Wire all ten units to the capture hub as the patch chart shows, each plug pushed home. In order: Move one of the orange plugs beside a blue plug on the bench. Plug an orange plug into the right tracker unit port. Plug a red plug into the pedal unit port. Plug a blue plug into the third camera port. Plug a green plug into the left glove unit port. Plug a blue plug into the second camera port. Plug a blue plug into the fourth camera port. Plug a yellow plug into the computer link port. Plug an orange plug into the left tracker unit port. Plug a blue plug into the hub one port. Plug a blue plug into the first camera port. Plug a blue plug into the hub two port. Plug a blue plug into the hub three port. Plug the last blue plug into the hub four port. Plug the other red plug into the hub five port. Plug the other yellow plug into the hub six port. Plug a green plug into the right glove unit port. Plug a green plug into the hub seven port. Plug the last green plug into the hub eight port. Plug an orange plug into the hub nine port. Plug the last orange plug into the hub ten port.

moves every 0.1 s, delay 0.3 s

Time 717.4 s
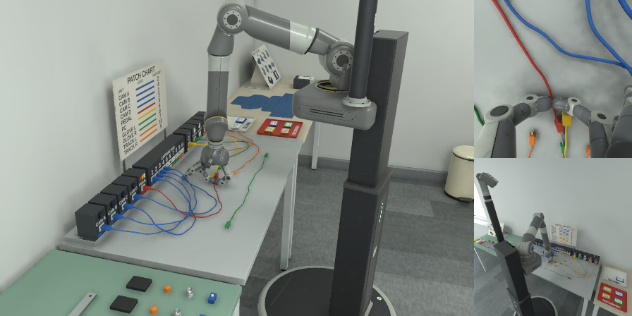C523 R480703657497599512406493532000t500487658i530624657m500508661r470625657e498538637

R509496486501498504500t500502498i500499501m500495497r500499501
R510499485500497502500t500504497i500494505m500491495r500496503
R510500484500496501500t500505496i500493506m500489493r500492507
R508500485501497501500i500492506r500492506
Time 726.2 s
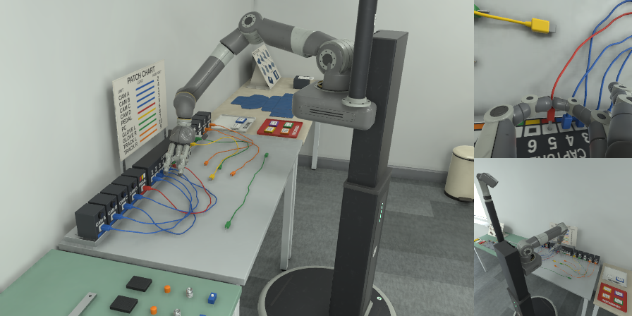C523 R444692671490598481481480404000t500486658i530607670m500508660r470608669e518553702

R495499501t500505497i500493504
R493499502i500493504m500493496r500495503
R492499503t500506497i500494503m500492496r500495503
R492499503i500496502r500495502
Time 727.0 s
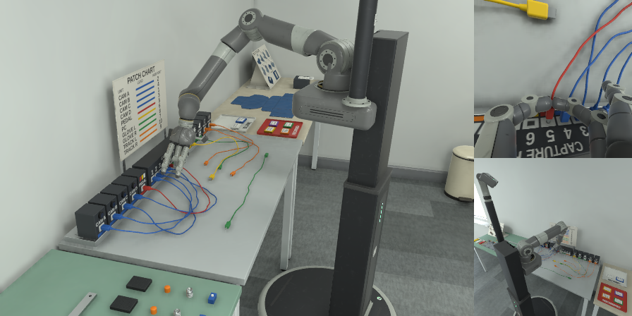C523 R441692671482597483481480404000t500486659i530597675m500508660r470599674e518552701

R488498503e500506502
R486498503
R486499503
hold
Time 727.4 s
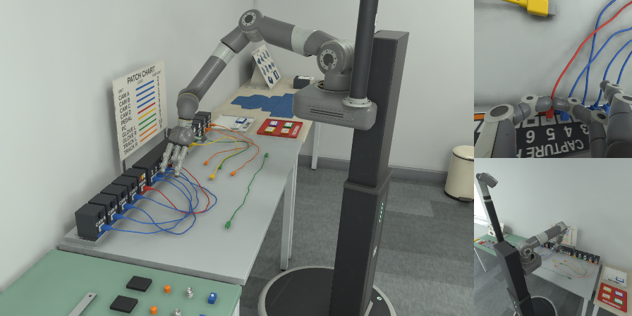C523 R440691672482597483481479404000t500486659i530595676m500508660r470597676e518554702

R492498501
hold
hold
R497499500t500506496r500499500
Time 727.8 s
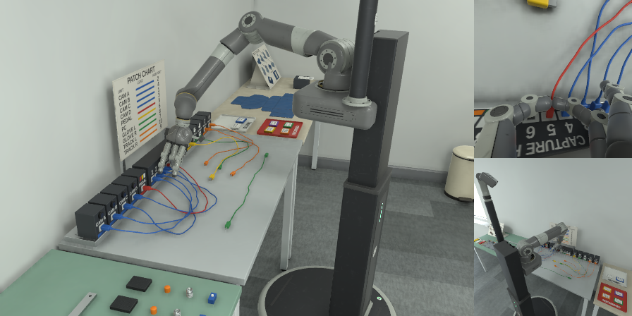C523 R438691672482597483481479404000t500486659i530595676m500508660r470596676e517555702

R501500500t500503497i500509496m500497497r500505497
R501500500t500497498i500517491m500505499r500513493
Rt500494500i500522487m500510500r500524485
Rt500493500i500516489m500511501
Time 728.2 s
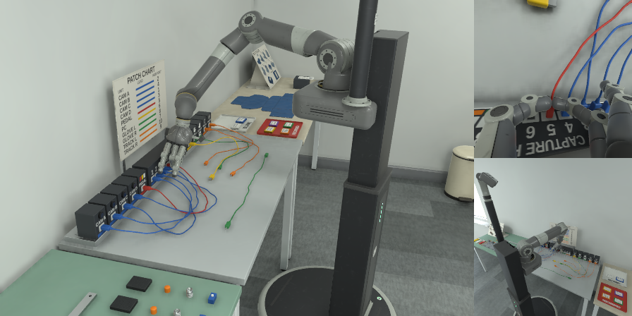C523 R438691672482597483481479404000t500486659i530597675m500508660r470597675e518554702

R501498499i500513490m500507501r500515488
R505488499500497500500t500498499i500505495r500508493
R510477500501492500500i500508493
R522478500501479499500i500504496
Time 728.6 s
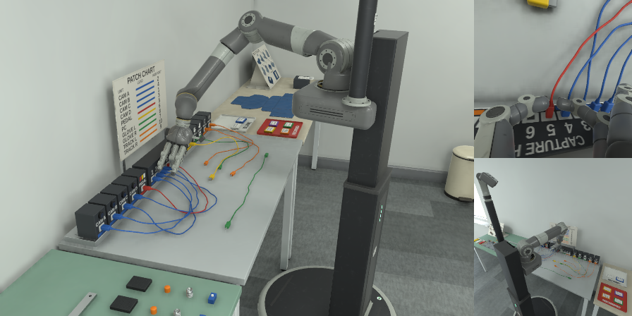C523 R438691672482597483481480404016t500480658i530618663m500518660r470620661e518554702

R533485500502465498500
R537491500502459499500
R537495500502458499500
R538501500503458499500
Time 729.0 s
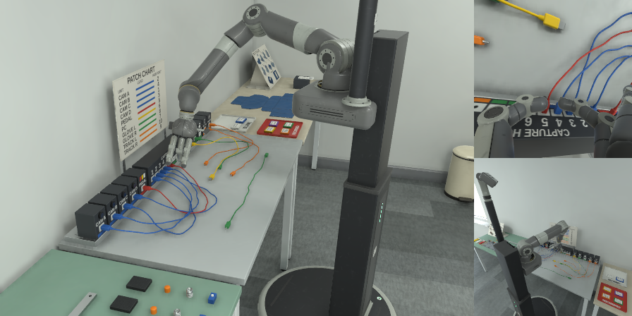C523 R448682672488597481513482402017t500479657i530624657m500519660r470625657e524547707

R537505500503459499500
R534509500502463500500e507502506
R530510500502467500500e505503505
R525509500502473500500e501501501
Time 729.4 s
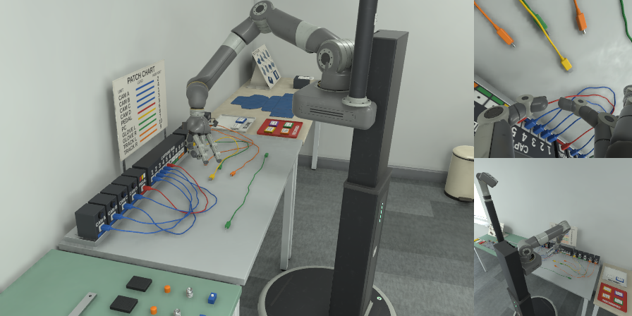C523 R464682672501598482569486429017t500479657i530624657m500519660r470625657e529545710

R518507500501480500500
R511505500501487500500
R507503500501492500500
R504501500500496500500
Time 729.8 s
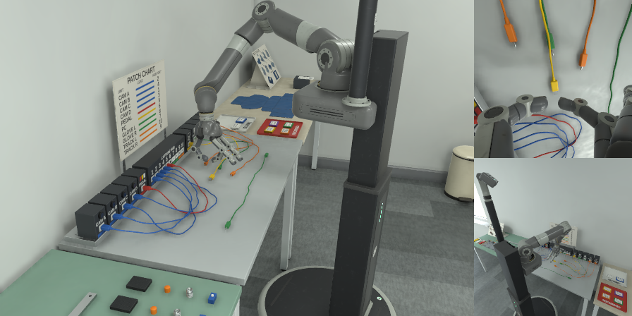C523 R475686672507599486593489464017t500479657i530624657m500519660r470625657e531545712

hold
hold
hold
R501511504500499499500
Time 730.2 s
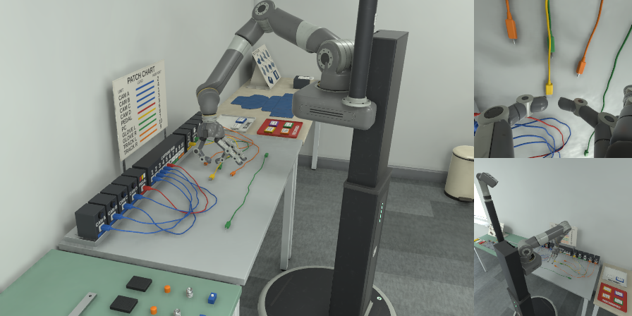C523 R478687672507599487595489472017t500479657i530624657m500519660r470625657e531545712

R502521509500497499500
R502528509500497500500
R502529506500498501500
R502524502
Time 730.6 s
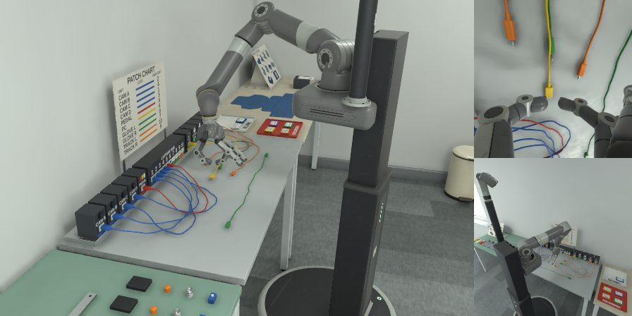C523 R478691674509599487596488474017t500479657i530624657m500519660r470625657e530549712

R500515501
R500508499
R499504498
R499502499
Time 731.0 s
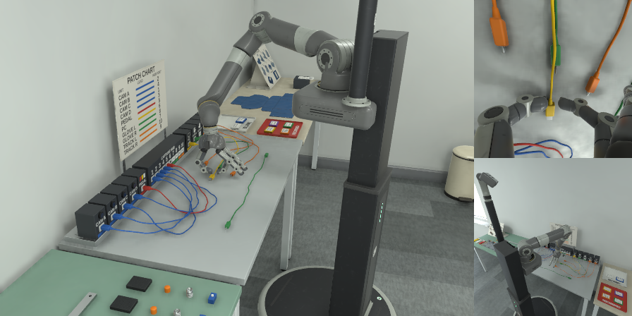C523 R479702676508599487596489476017t500479657i530624657m500519660r470625657e528556712

R500502500t500500501
hold
Rt500499502
hold
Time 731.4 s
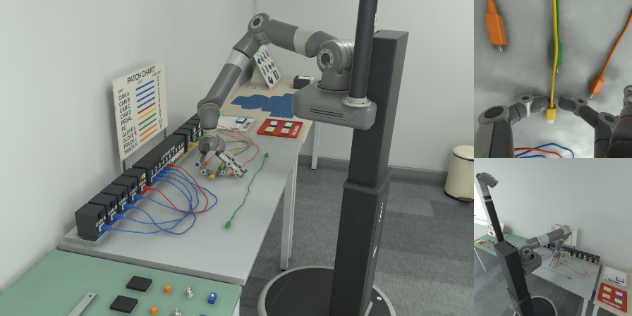C523 R478703676508599487596489476016t500480657i530624657m500519660r470625657e528557712

hold
Rt500503502m500495500
Rt500504501
R501502499500500499500m500495500
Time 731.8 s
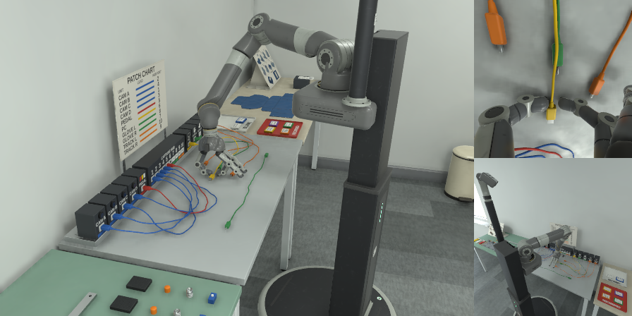C523 R478703676508599487596489476015t500480657i530624657m500519660r470625657e528557712

Rt500503501m500495500
Rt500503501m500495500
Rm500495500
Rt500503501m500495500
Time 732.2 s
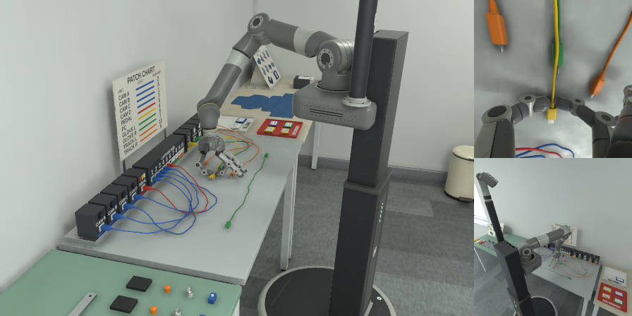C523 R478703676508599488596489476006t500484657i530624657m500513660r470625657e527557712

Rt500499500m500498499r500500501
R502502500t500502499i500497503m500494497r500496503
Rt500503499i500494505m500494496r500493506
R501496500t500503499i500493506r500493506
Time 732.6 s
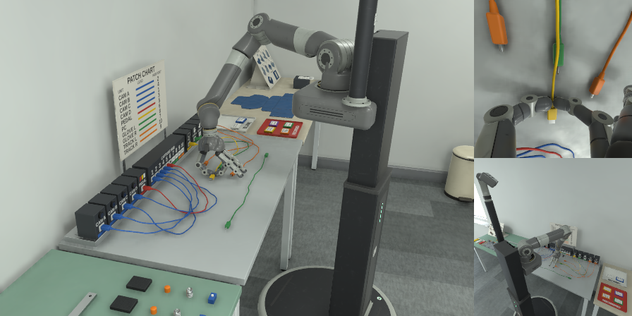C523 R478703676508599488596489476001t500486658i530624657m500510661r470625657e527557712

R501485500i500492506r500493505e506490503
R497475500500509499500i500492506m500495497r500492506
R492472500499523498500i500492506m500495497r500492506
R486476500499534498500i500492505m500495498r500492505
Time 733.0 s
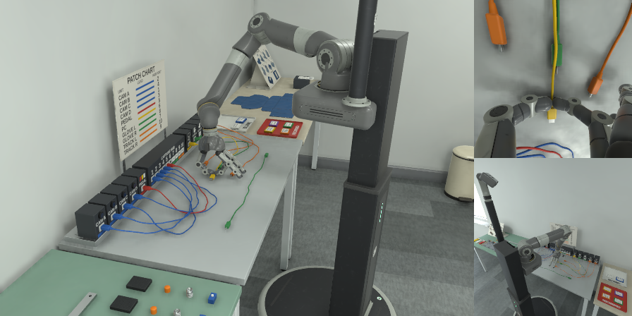C523 R478700676508599488596489476000t500486657i530617663m500508660r470617663e528555712

R483483499499540497500i500492505m500495497r500492505
R482487500498543497500t500503499i500492505m500494497r500492505e504494501
R482488500498544498500t500504498i500492505m500494496r500492505e505495502
R482488501497544498500i500493504m500493496r500492504e503493500
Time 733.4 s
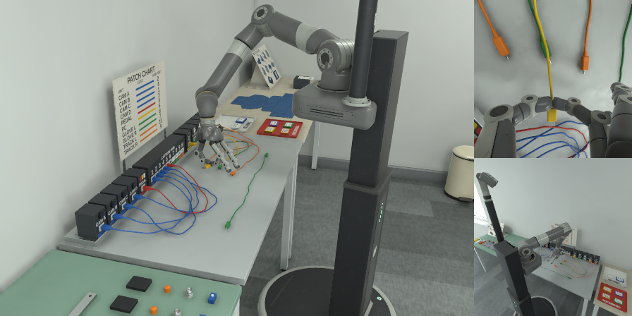C523 R473690675504599483574486434000t500486657i530607670m500508660r470607670e531548712

R482489500497544499500t500505498m500492496
R477494502497541500500i500497501r500496502
R468501505497536500500i500497501r500497501
R466508507498526500500
